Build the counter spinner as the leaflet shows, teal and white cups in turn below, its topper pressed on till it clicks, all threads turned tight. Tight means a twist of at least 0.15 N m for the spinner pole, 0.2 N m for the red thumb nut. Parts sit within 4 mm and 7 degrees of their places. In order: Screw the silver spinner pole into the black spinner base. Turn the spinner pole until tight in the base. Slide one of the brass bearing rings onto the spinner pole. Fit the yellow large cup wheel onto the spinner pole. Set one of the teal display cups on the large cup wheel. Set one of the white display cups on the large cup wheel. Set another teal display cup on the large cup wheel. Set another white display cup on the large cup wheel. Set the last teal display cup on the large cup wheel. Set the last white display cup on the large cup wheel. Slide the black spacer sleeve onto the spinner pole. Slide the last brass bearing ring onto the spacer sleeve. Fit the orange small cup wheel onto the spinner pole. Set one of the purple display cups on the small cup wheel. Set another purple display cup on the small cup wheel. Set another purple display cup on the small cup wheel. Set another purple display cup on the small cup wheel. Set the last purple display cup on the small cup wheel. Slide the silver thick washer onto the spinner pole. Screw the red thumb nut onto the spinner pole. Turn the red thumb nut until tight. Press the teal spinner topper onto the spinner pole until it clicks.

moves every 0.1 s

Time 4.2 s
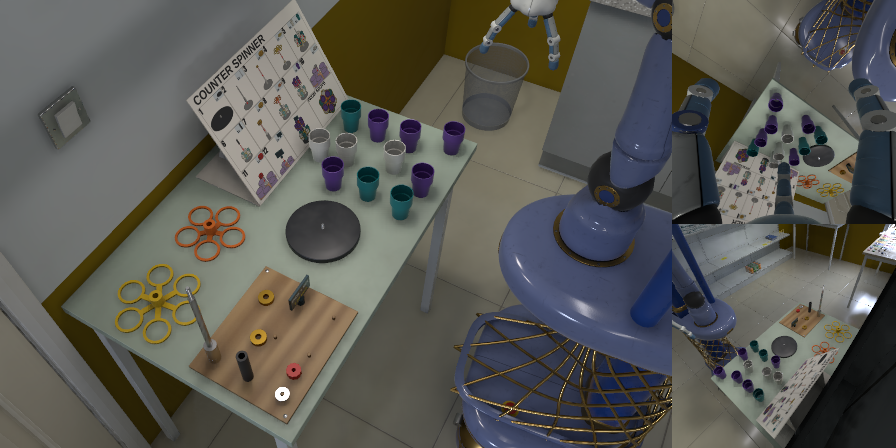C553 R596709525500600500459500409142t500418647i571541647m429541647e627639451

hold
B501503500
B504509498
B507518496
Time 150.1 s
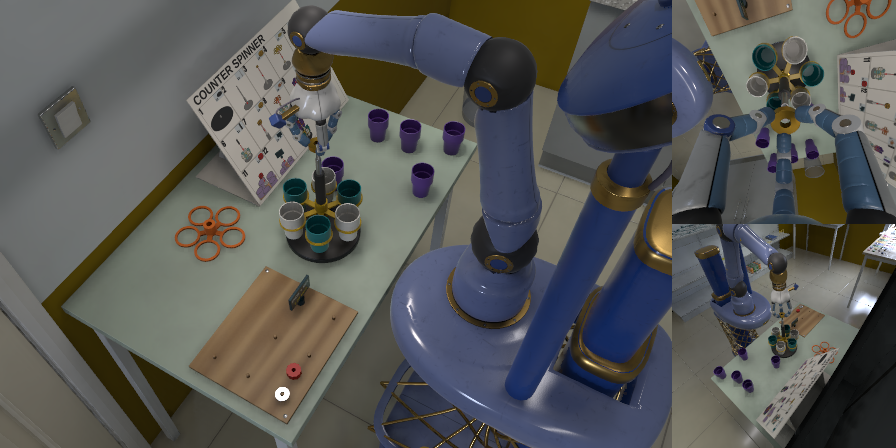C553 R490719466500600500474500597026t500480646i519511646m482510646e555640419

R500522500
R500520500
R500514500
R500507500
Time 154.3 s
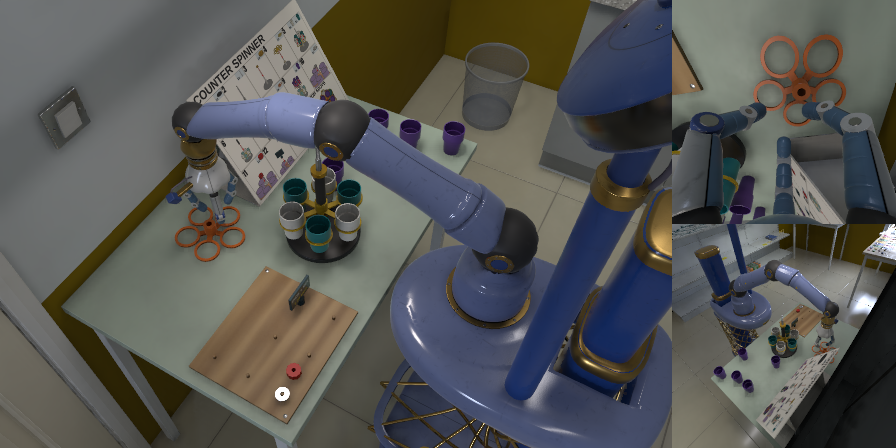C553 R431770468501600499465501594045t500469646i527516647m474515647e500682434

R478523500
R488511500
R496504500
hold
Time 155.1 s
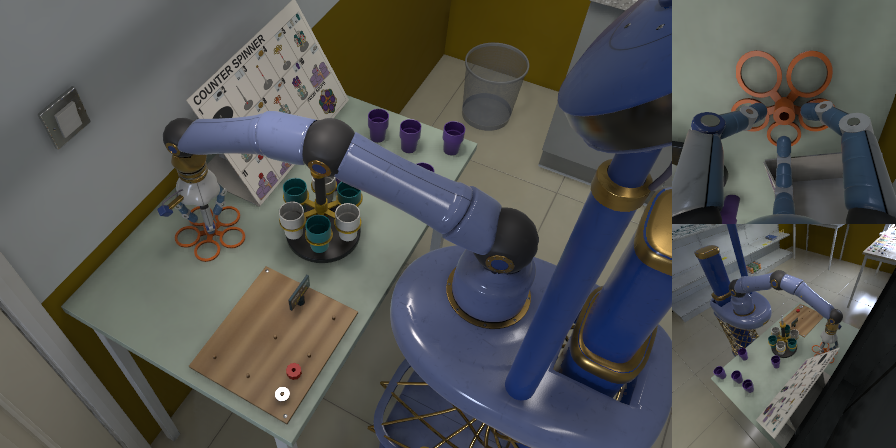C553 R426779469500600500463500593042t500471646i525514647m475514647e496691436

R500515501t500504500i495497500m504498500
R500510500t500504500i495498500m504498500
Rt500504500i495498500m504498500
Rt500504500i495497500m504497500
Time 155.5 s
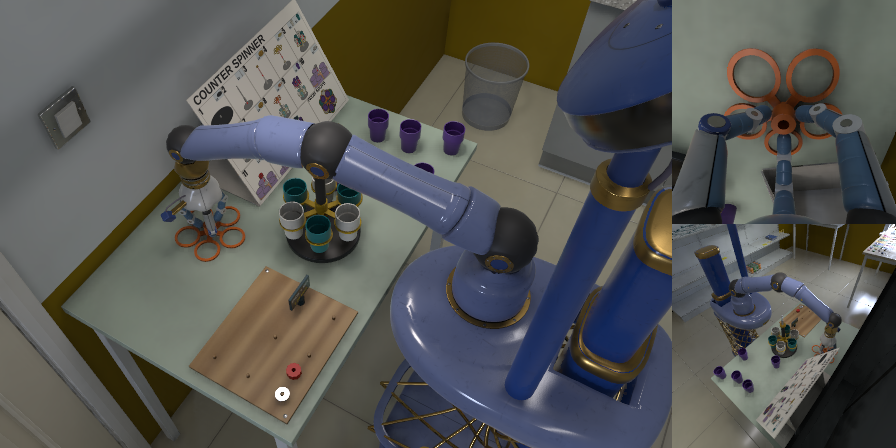C553 R426783469500600500463500593031t500476646i519512647m480512647e496693437

Rt500504500i495497500m504497500
Rt500504500i495497500m504497500
Rt500502500i497498500m504498500
Rt500503498i495497497m505498497
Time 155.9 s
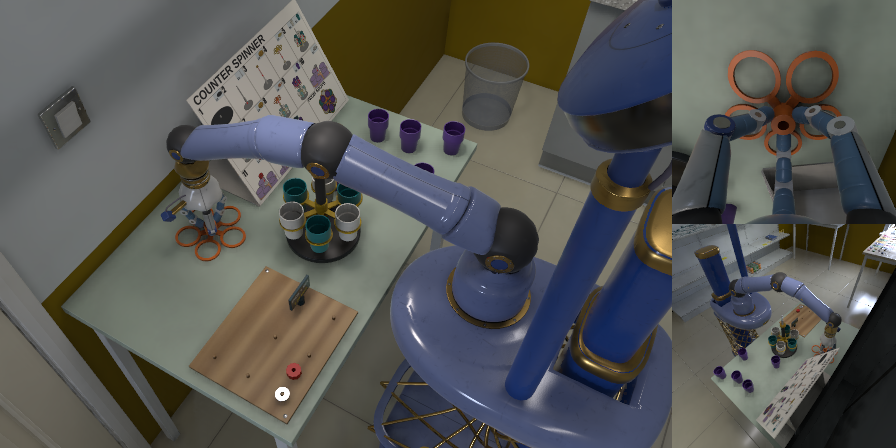C553 R426783469500600500463500593024t500479647i516510648m483510647e496693437

R500498500t500509496i488493493m512493494
R500490500t500514493i481489488m518490489
R501478500t500515493m518490489
R505465500
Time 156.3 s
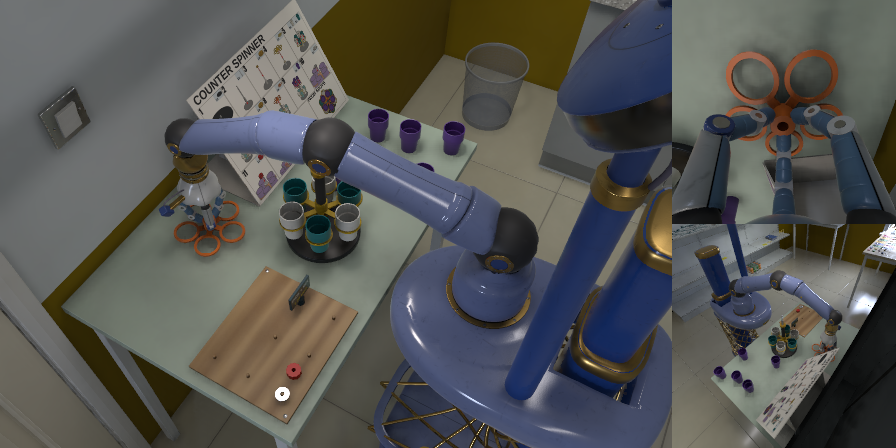C553 R426777469500600500463500593021t500481646i515508646m484509646e496691436

R509456500m518490490
R515452499500499499500
R520451500i481491489
R525451500
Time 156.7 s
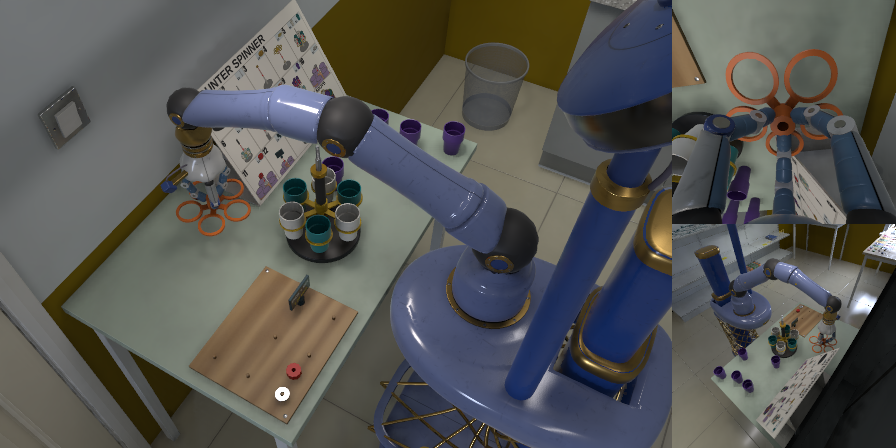C553 R433757469500600500463500593021t500481646i515508646m484509646e503677434

R527452500499499500500
R528453499
R528453499500499499500
R529453500500499499500
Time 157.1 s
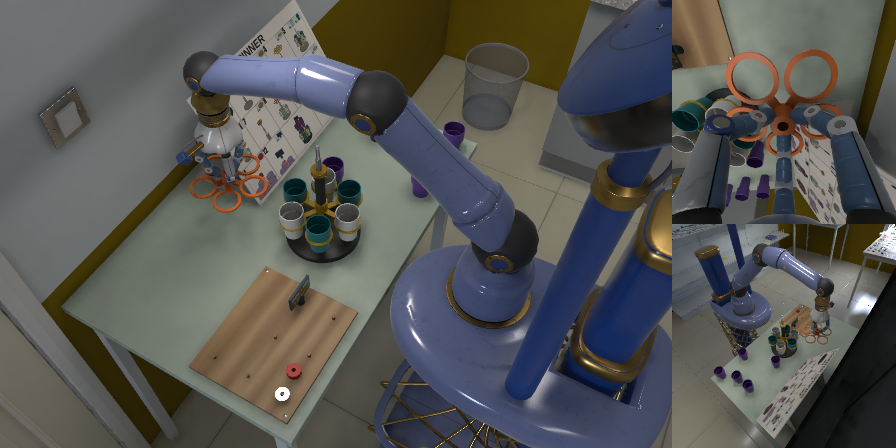C553 R444738468499600500461499592021t500481646i515508646m484509646e514663431

R529453500500499499500
R530454500500499499500
R531455499
R534458499499499499500
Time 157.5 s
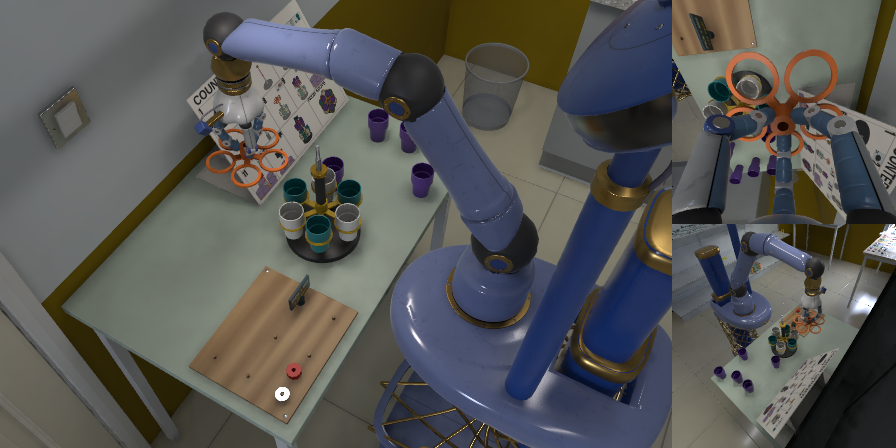C553 R457719468499600500460499592021t500481646i515508646m484509646e527653428

R539462499i481492490m517489490
R545471499500499499500
R549479499500499499500
R550489499
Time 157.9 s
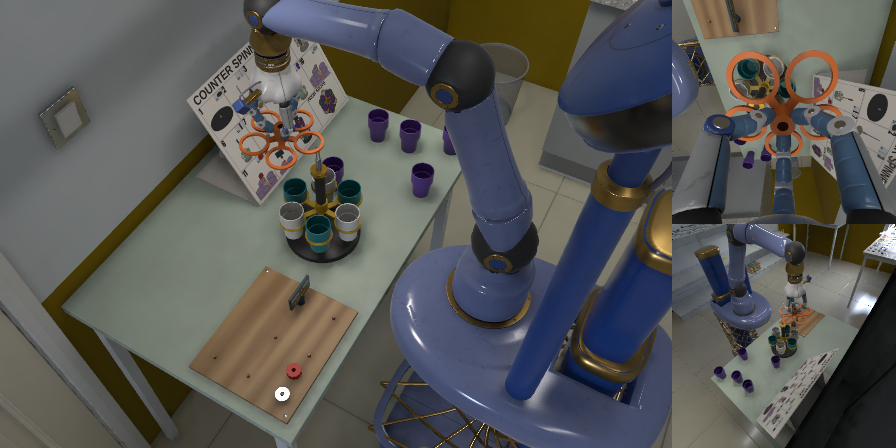C553 R476708467499600500458499591021t500481646i515508646m483509646e542644424

R546496499500499499500
R537500499
R526501499
R513501500
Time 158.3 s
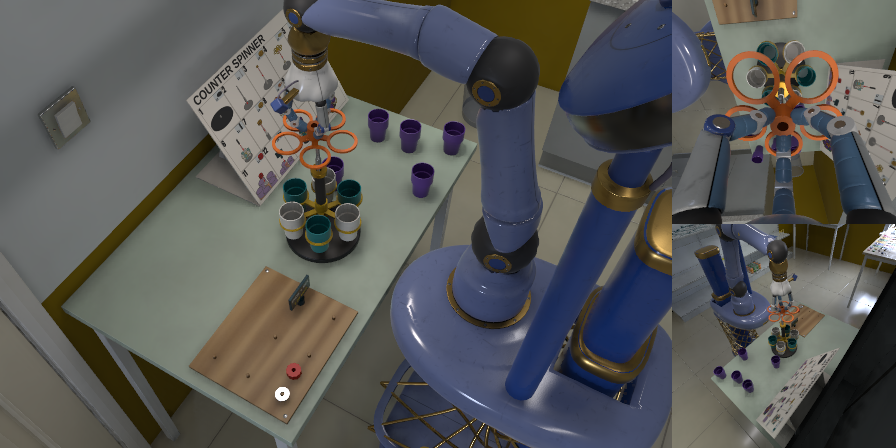C553 R489708467499600500458499591021t500481646i515508646m483509646e555640419

R505500500t500511495i484493492m515491492
Rt500509497i487495494m512492494
hold
R500502500499499499500t500509496
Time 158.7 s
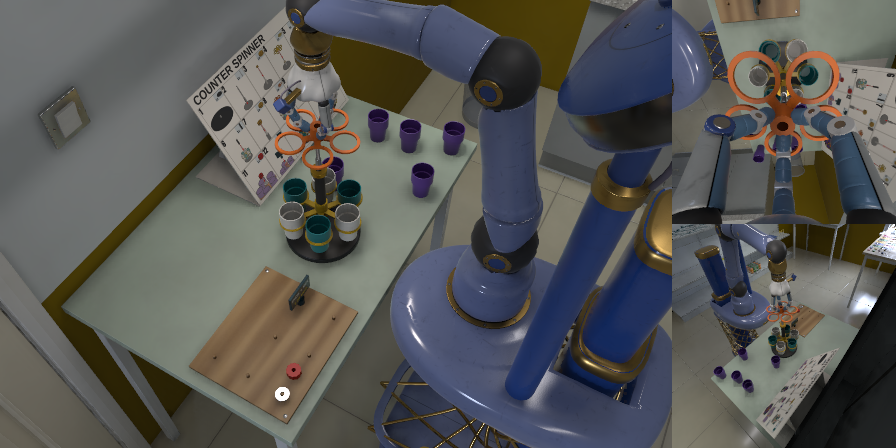C553 R490708467500600500458500591022t500480646i515509646m483509646e556640419

R499509500
R498517500500500498500
R499522500
R500524499
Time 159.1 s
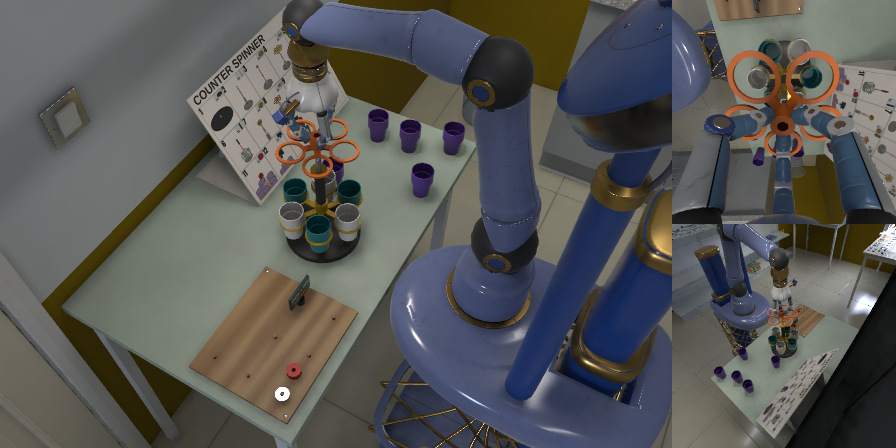C553 R489715467502600500457501590022t500480646i515509646m483509646e554641420

R500522500t500510495i486494493m514492492
R500519500t500512495i485493492m516491491
R500514500t500513494i483491491m518490490
R500508500t500511495i485492492m516491491
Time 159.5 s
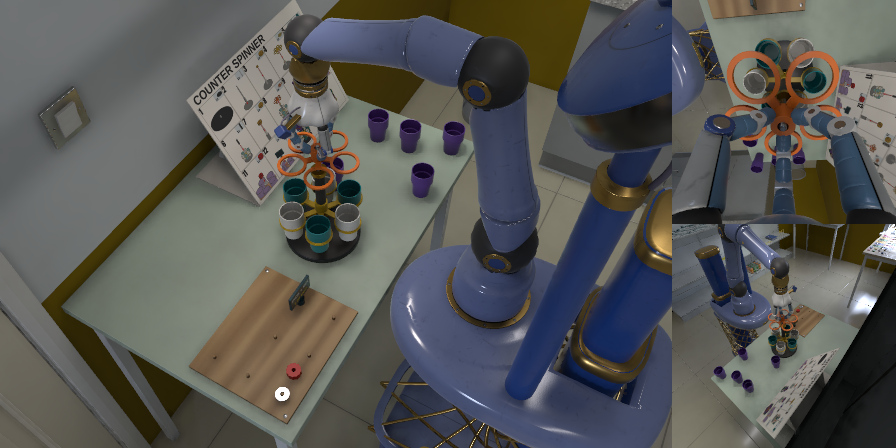C553 R490723467502600500457501590021t500481646i515509646m483509646e553641420

R500503500t500509496i487494494m513492493
hold
hold
hold
R500508500
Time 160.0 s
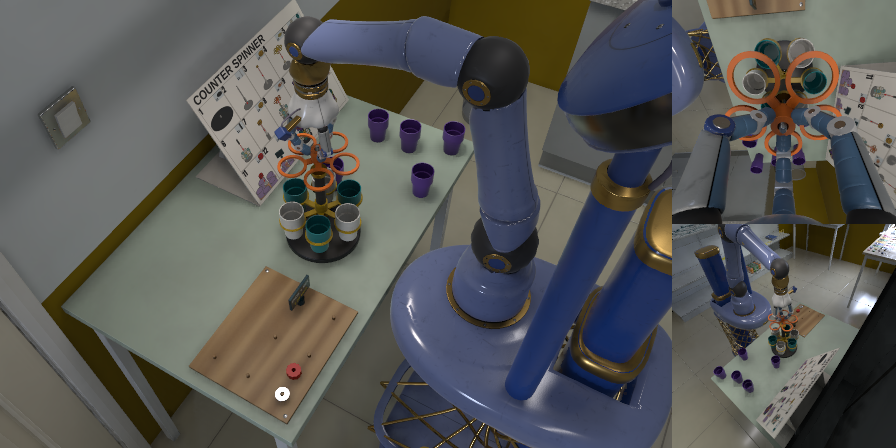C553 R489723467502600500457501590022t500481646i515509646m483509646e553641421

R500516500
R501518500
R500513500t500510495i485493492m516491491
R500506500t500509497i487494494m514492493
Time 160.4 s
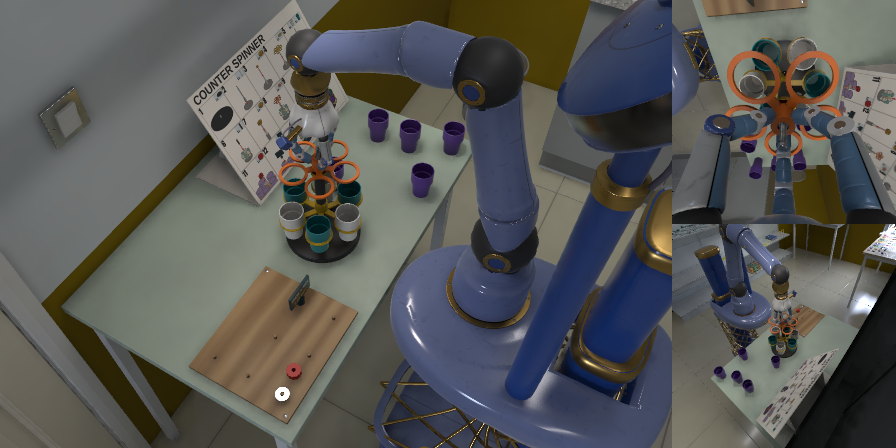C553 R490730467502600500457501590021t500481646i515509646m483509646e551641421

hold
hold
Rt500509496
R500500500t500507497i490496495m510494495
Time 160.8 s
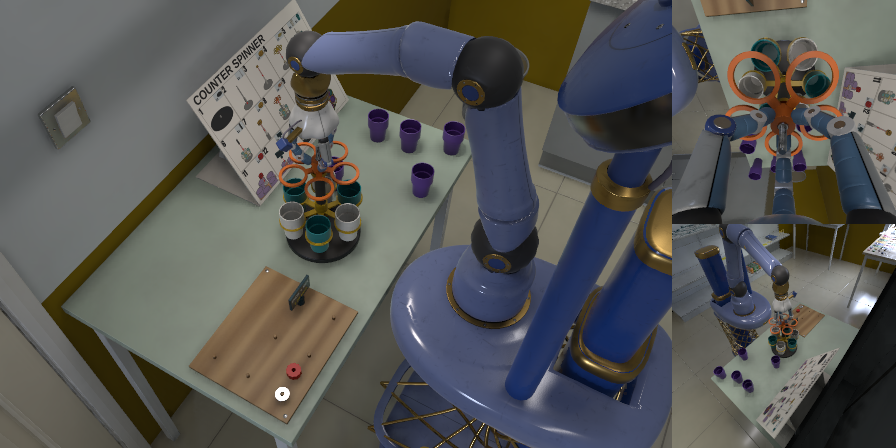C553 R489730467502600500457501590022t500481646i515509646m483509646e551641421

Rt500502499i497498499m504498499
R500499500t500499500i501500500m499500500
Rt500499500i501501500m499501500
R500498500t500498500i501501500m499501500
R500490500t500498500i502501500m498501500
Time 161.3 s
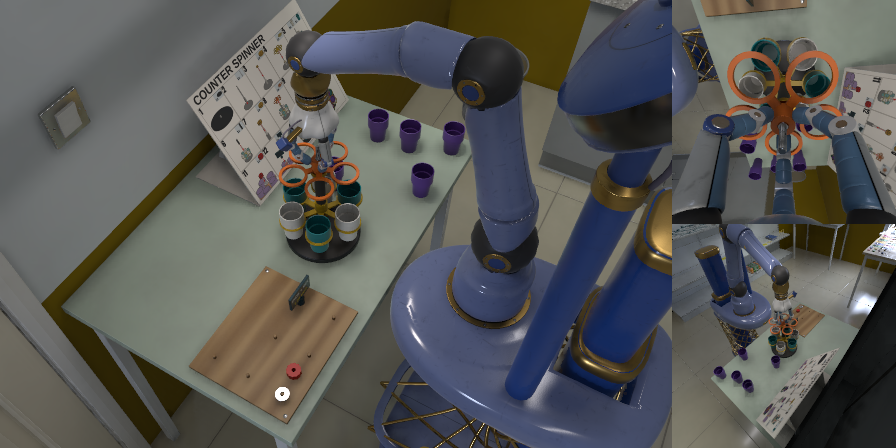C553 R489730467502600500457501590026t500479646i517510647m481511647e551641421

R501481500t500494500i506504500m495503500
R501474500t500489500i511506500m491505500
R501473502500501500500t500485500i515508500m487508500
R505481508500505500500t500483500i516509500m485509500
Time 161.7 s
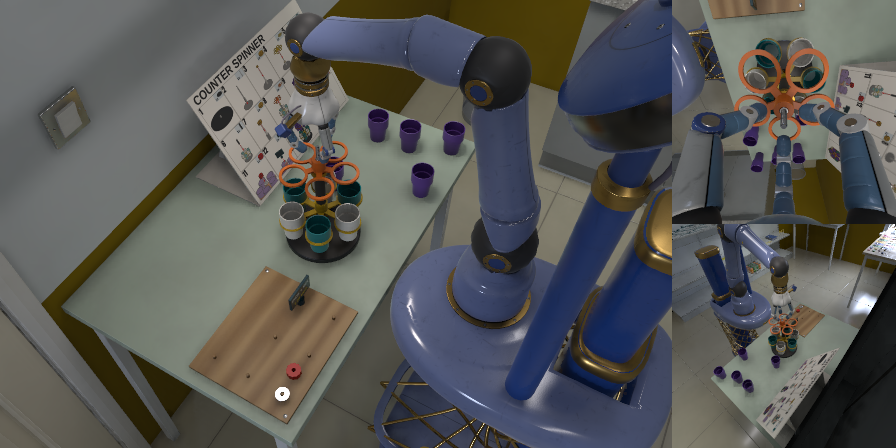C553 R490720467501600500458501591046t500468647i526515647m473515647e553641420

R509492517500511500500t500489500
R514503530500519500500
R516511540500525500500
R514515546500531500500
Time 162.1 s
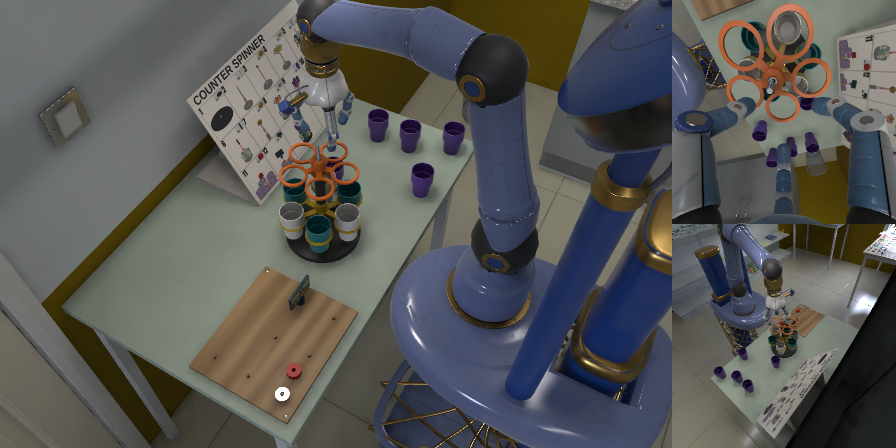C553 R495720478501600499481501598070t500457647i537521647m463521647e552642423

R511516548501535500500
R507519547501537500500
R504522543501537501500e474513520
R500529535501537501500
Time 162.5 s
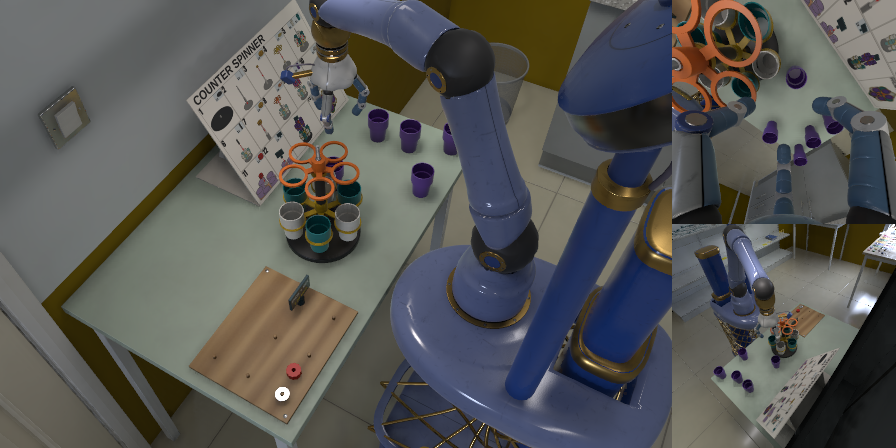C553 R498728497501600499533501594071t500457647i537522647m462522647e542646432

R498538527501536501500
R496547515501533500500
R495553506501530500500
R495554496501524500500
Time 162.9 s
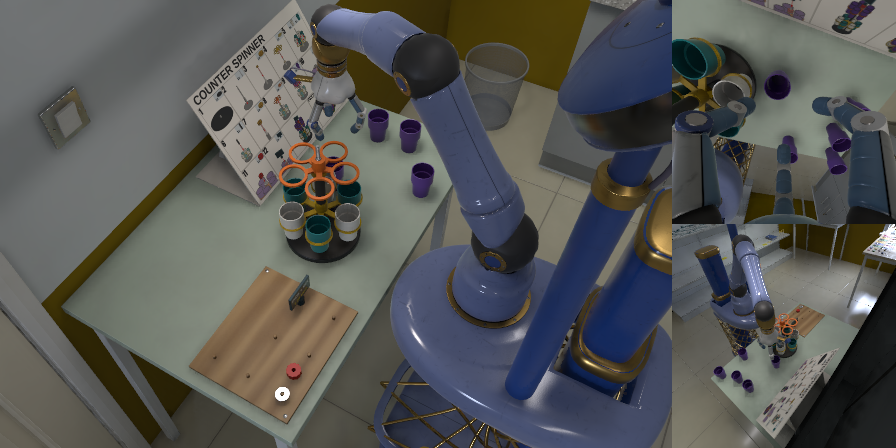C553 R497746505500600499574501568071t500457647i537522647m462522647e532653439

R496551492501518501500
R497540491501512501500
R498528493501508500500
R498514496501504500500
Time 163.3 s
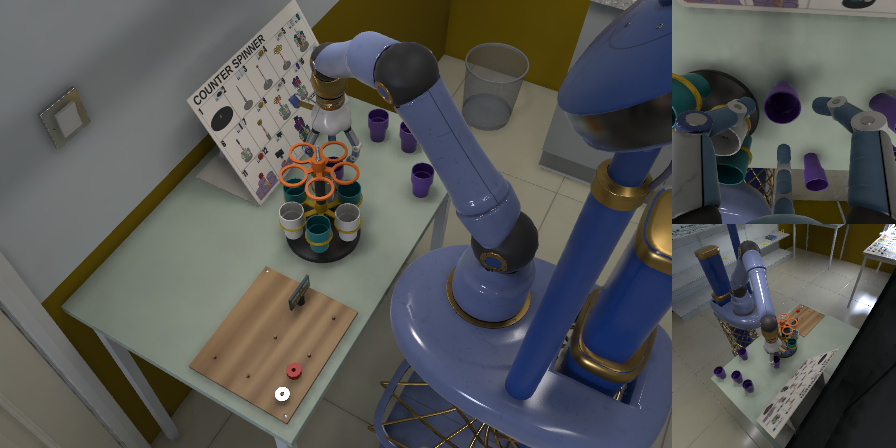C553 R496764502500600499586500551071t500457647i537522647m462522647e526657440

R499505498
hold
hold
R500507500t500503500i497498500m503499500
